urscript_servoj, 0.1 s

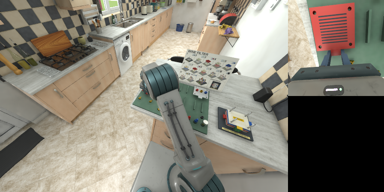R joints -57 44 -21 89 11 42 36, 516 390 47, 17 0 -98, -2 -100 0, 31. Torso joints 581. Base. Camera -5 184 669, 59 27 -76, 42 -91 0
servoj([-0.9940, 0.7608, -0.3612, 1.5574, 0.1931, 0.7343, 0.6270])
rq_move(183)
set_torso([0.581])
set_base([0.000, 0.000, 0.0000])

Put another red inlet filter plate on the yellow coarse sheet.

servoj([-0.9971, 0.7053, -0.3864, 1.5680, 0.1818, 0.7848, 0.6505])
rq_move(221)
set_base([0.000, 0.000, 0.0001])
